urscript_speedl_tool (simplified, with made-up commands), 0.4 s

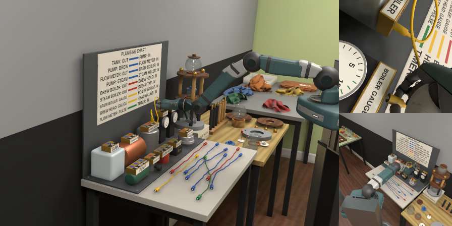R -27 561 2130, -55 16 82, -83 -18 -53, 0, tips 16 37 104, 19 58 108, 6 45 63. Base. Camera 777, 2 27 96, 100 -6 0

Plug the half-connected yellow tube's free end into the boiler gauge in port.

speedl(in_tool([0.017, -0.006, -0.002, 0.00, 0.03, 0.05]), a=5)
rq_move(255)
set_thumb([0.000, 0.000, 0.000])
set_index([0.000, 0.000, 0.000])
set_middle([0.000, 0.000, 0.000])
set_base([0.000, 0.000, 0.000])
